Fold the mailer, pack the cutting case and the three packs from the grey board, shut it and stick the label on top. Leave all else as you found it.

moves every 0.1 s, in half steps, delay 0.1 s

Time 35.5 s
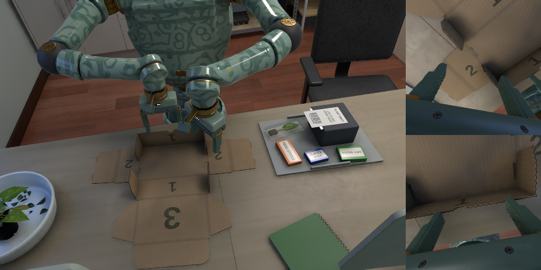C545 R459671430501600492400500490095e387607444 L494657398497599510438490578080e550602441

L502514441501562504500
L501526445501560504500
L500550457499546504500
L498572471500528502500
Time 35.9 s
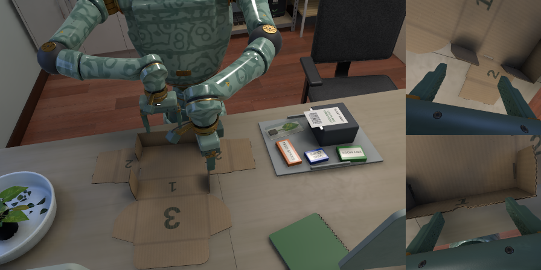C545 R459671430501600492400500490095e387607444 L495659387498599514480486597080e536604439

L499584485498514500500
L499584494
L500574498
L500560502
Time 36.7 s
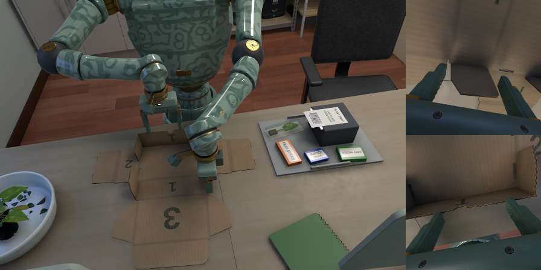C545 R459671430501600492400500491094e387607444 L494681387500599514494486599080e529615441

L498460538502500500500e557486499
L497468546
L496476552502500500500
L495486556500500500500
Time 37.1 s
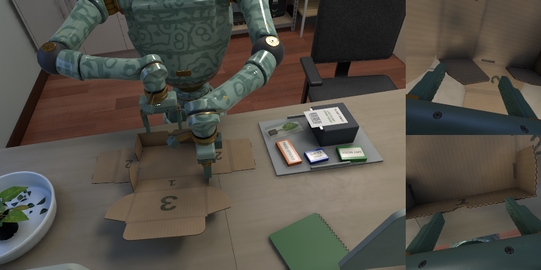C545 R459671430501600492400500491094e387607444 L494672394500599512494488599082e542613441

L497498556500500500500
L498508553500500500500
L497516544498500500500
L499522536498500500500
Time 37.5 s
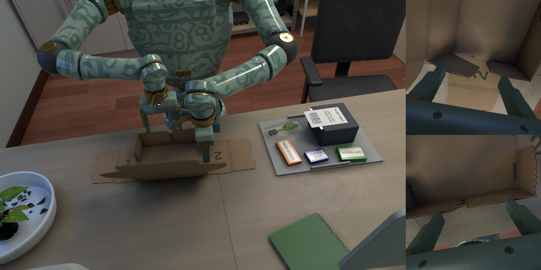C545 R459671430501600491400500491094e387607444 L493669405500600508494492599081e551613443

L498526530496500499500
L500526522494500499500
L502524513496500499500
L501520506498500500500
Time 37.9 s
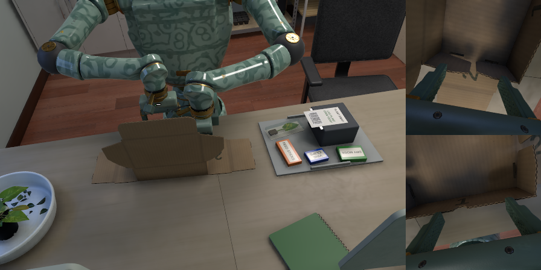C545 R459671430501600491400500491094e387607444 L493672411500600501494499600080e556615445

hold
hold
hold
R493502496504500501474
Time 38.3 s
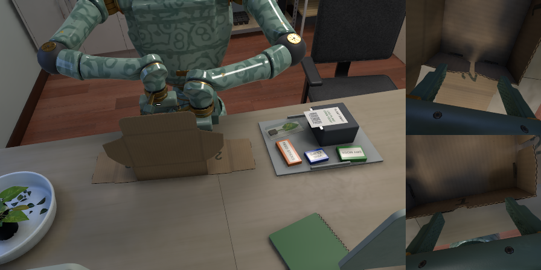C545 R459671430501600491400500491094e387607444 L493672412500600499494501600079e557615446

R481478494
R462456486504502499500e461476511
R444444483
R423454476
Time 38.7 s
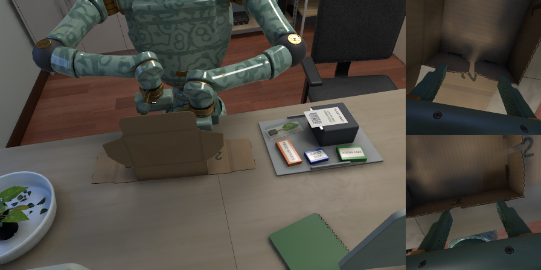C545 R455666429501600494400500491068e383604445 L493672412500600499494501600079e557615446

R410468472504500501500
R404484469504502501500
R402496468504502501500
R402508468
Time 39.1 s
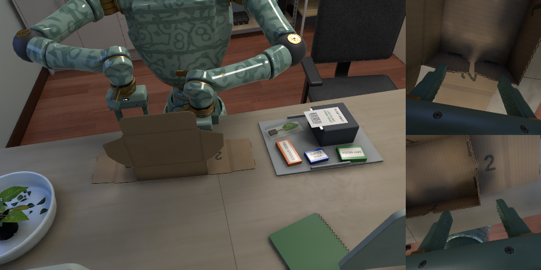C545 R436659423501600495400500492068e368599452 L493672412500600499494501600080e557615446

R403520466502502500500
R405532467504502501500
R409540467
R416546469502502502500
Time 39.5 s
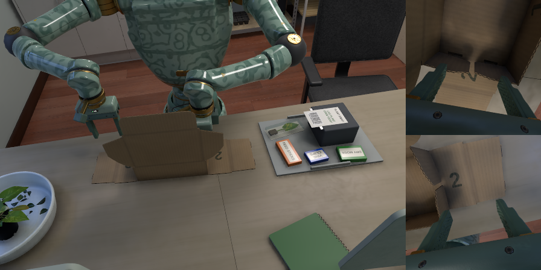C545 R415662416501600498400501493068e357601461 L493672412500600499494501600080e557615446

R422550472502502502500
R434550474
R447544479
R470528488
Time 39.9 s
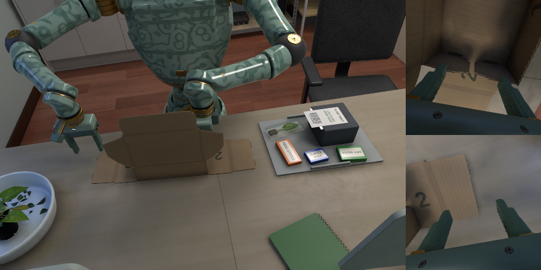C545 R398672410500600499400500494068e353606467 L493672412500600499494501600080e557615446

hold
R500500498502502500500
hold
R500502500500500500500
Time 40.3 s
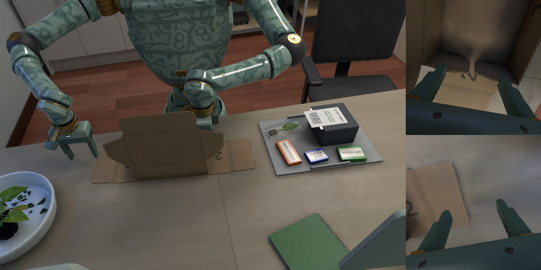C545 R394676409500600500400500494068e353607467 L493672412500600499494501600079e557615446

R500502500
hold
hold
hold
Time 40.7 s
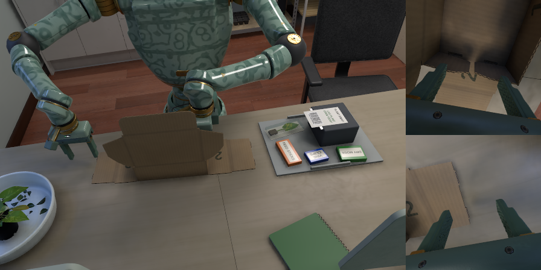C545 R394676409500600500400500494068e353607467 L493672412500600499494501600079e557615446

R500518498500500500460 L502518500502500500490
R502536498500500500460
R502546498502500500460 L502518498
R504548499502500500470
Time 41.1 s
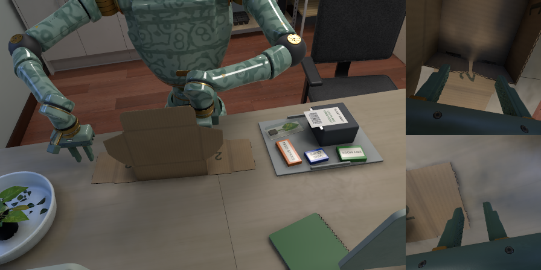C545 R394681409500600500400500494021e353609467 L492672412500600500494500600071e557615446

R502544498
R504536499
R516520499
R528506502
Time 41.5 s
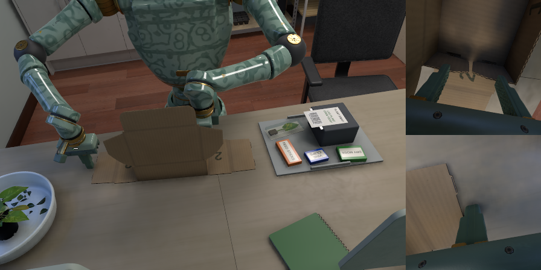C545 R395689409500600500400500494000e356614466 L492672412500600500494500600071e557615446

R525496499499500494500
R516484499500500488500
R516470499502500482500
R520462500502500482500
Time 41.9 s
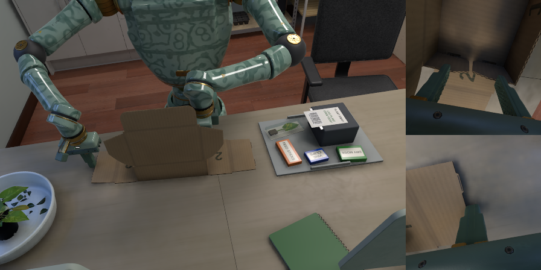C545 R398687409505600500400505494000e356614466 L492672412500600500494500600070e557615446

R529458500501500484500
R536458501
R549466502500500492500
R559478502500498492500
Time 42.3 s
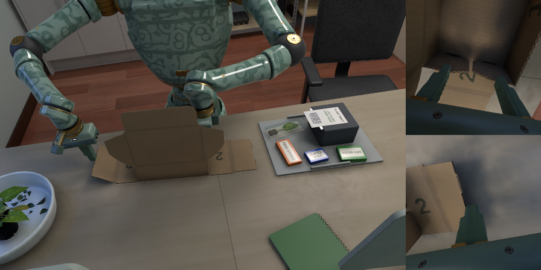C545 R402678409512599501401512495000e354610467 L493672412500600500494500600069e557615446

R571494504502498488500
R569508504501500486500
R540528502500500490500
R512546500
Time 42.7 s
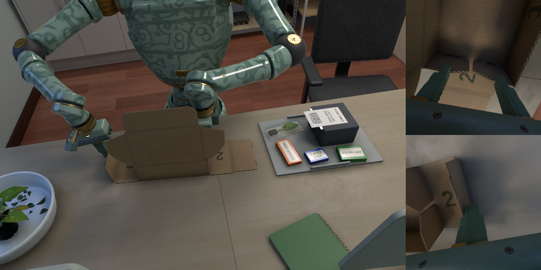C545 R415677410520598501402520494000e357611464 L493672412500600500494500600069e557615446

R500538498
hold
R506488499
R510468500
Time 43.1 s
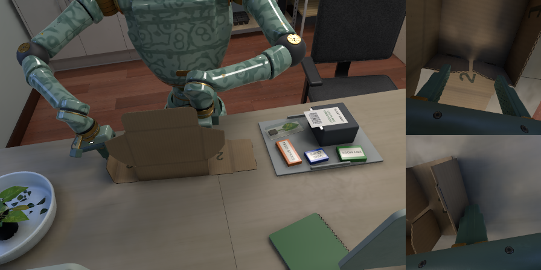C545 R415683410520598501402520494000e359615464 L493672412500600500494500600069e557615446

R518456502497500504500
R526452501495500507500
R541448500492500511500
R553448500489500516500
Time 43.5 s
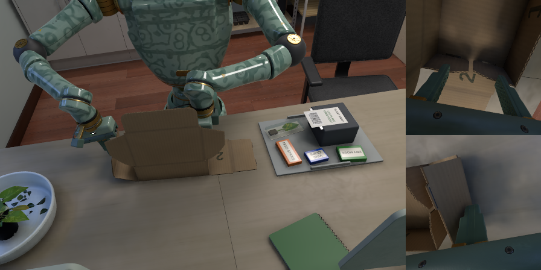C545 R419674410517599499402517494000e359611462 L493672412500600500494500600071e557615446

R562456498484502517500
R564468498482502517500
R541482498488502510500
R516494499495500503500
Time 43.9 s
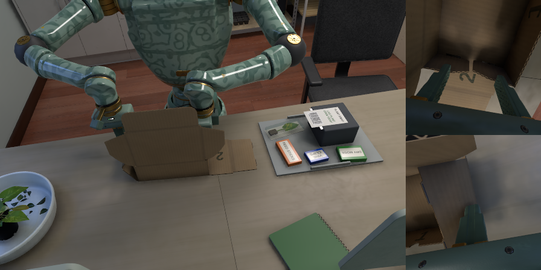C545 R432666410505599487400504493000e366606455 L493672412500600500494500600069e557615446

hold
R500500498
R502500498498500500540 L502516498500500500508
R520498494491500502540
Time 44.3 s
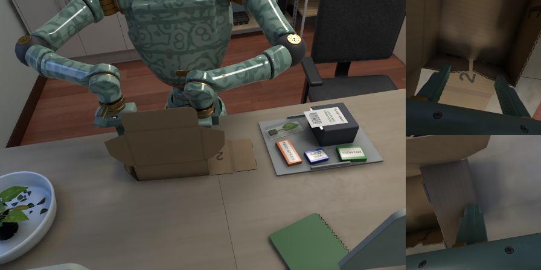C545 R432665410504599486400503493000e367605454 L493672412500600500494500600069e557615446

R535498491485500505540
R535500491483500505529
R526504493481500502500
R515514495482500498500
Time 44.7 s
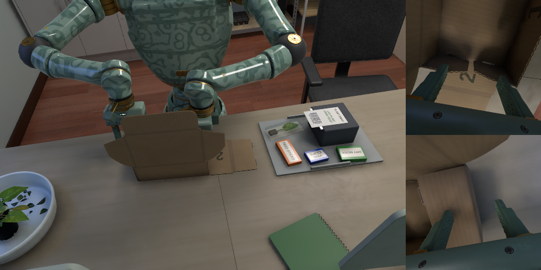C545 R438665409501597476400500493065e371605452 L492672412500600500494500600076e557615446

R509522494482500498500
R504528493482500498500
R502532488482500498500
R501532484482500498500
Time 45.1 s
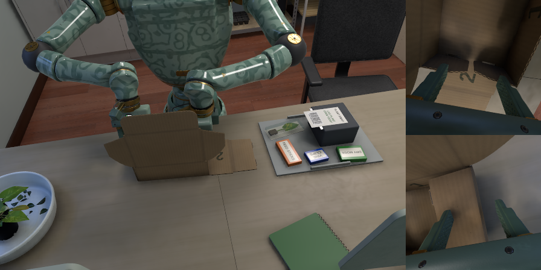C545 R440669408503593462400500493065e371609453 L492672412500600500494500600076e557615446

R501528484484500499500
R500518488490500500500
hold
hold
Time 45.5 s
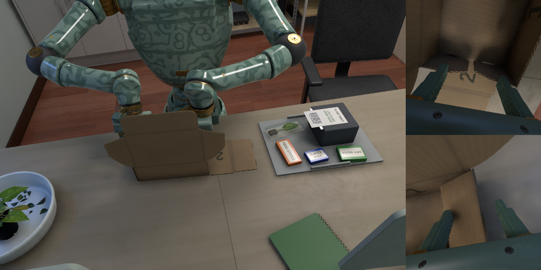C545 R440674406503589454400500493065e370614454 L492672412500600500494500600076e557615446

hold
R492528488490500500460
R486550481482500500460
R487550481484500501460
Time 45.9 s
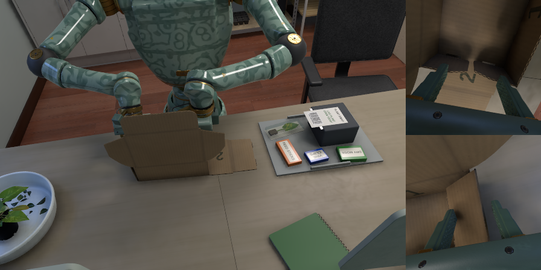C545 R440677404504586449400501493040e370616455 L492672412499600499494501600076e557615446

R491534484487500502480 L502520500
R494524489494500501500
R497520493
hold
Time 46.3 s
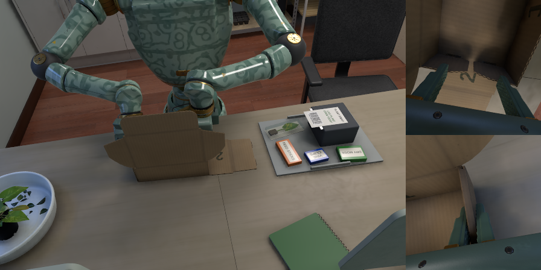C545 R439681403504582443400500493010e370621458 L492672412500600499494501600076e557615446

hold
hold
R499512496502500500496
hold
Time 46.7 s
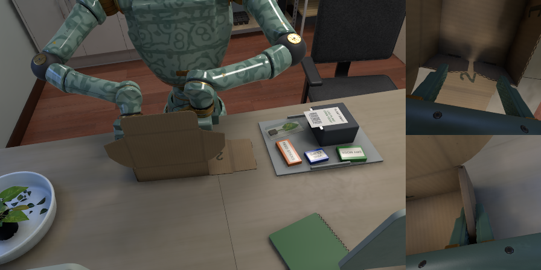C545 R439682402504582443400500493009e369621458 L492672412500600499494501600076e557615446

hold
R501518496502500500504
R501526496
R501534496
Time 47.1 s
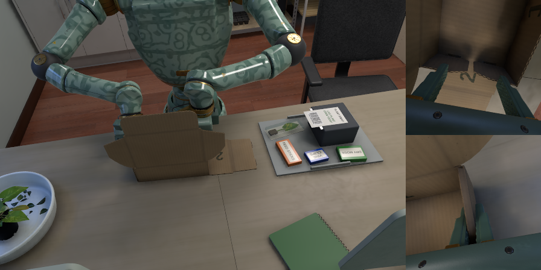C545 R439682402504582442400500493009e370621458 L492672412500600499494501600076e557615446

R500538498
R500536498
R500536498
hold
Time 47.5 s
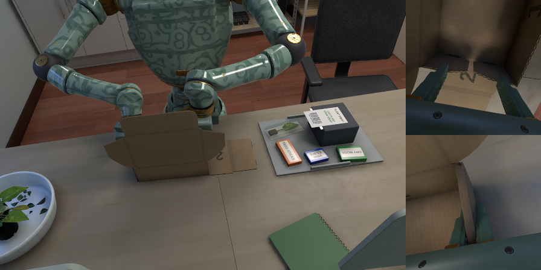C545 R439684402504582443400500493009e370622458 L492672412500600499494500600076e557615446

R500532498500500500500
R501528496498500500504 L502520498500500498500
R501528496
hold
hold
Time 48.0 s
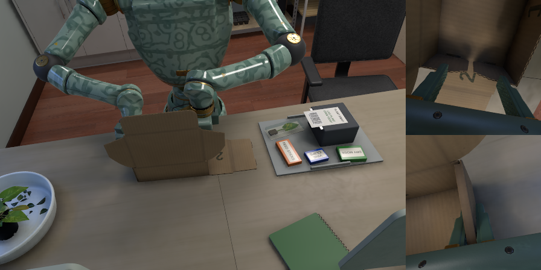C545 R439685402503583444400500493010e371623458 L492672412500600500494500600076e557615446

hold
R501528496498500500510
R501530496498500500504
hold
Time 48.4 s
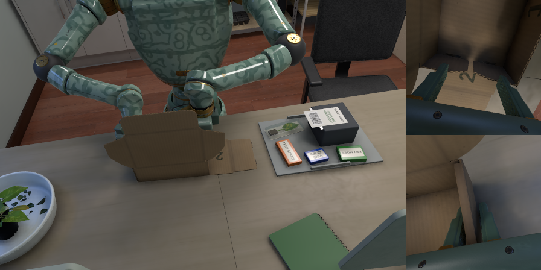C545 R439685403504583445400500493019e371623458 L492672412500600500494500600076e557615446

hold
hold
hold
hold
R499522494494502501495 L508494500500496498492
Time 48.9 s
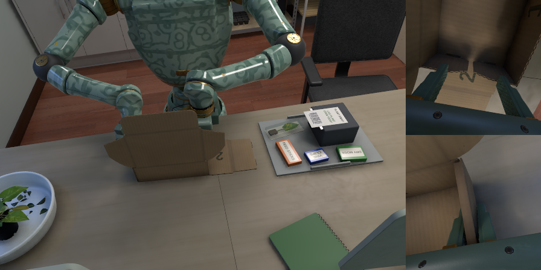C545 R439685403504584446400500493013e370622458 L492672412500600500494500600076e557615446

R499520494 L515468499500490498500
L525448497500468500500
L537444499500444500500
R501520494492500500497 L553458498500432500500
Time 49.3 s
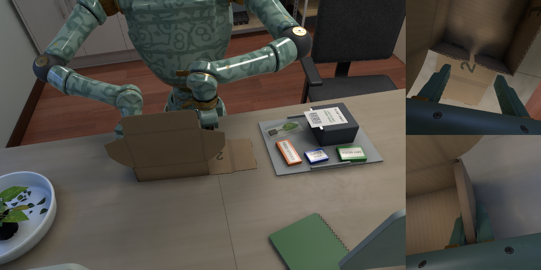C545 R439685403504584446400500493010e370622458 L497664413500600500477500597068e560610445

L562474498502430500500
L568488497502430500500
R499520494492502498500 L570496498502430498500
L571504500502432498500
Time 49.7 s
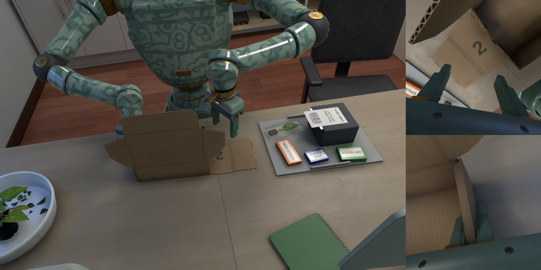C545 R439685403504584446400500492009e371622458 L510659413500600500431500573068e571602449

L569510502502432500500
L569518502500432500500
L567524501500432498500
L559536502502432500500
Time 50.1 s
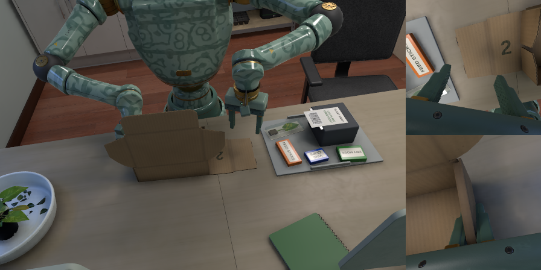C545 R439685403504584446400500493009e370622458 L525661413500600499404500529068e581600456

L551550500502438500500
L539564500500462500500
L525568499500486500500
L512546500
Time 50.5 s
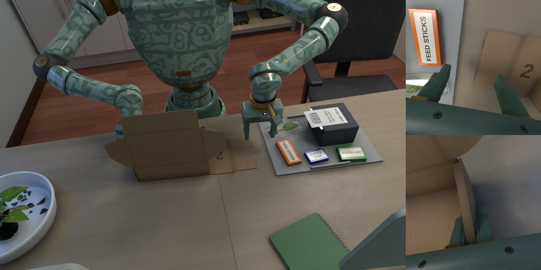C545 R439685403504584446400500493009e370622458 L535673414500600500400500493068e587603462

hold
hold
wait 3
L499502496
L497502493
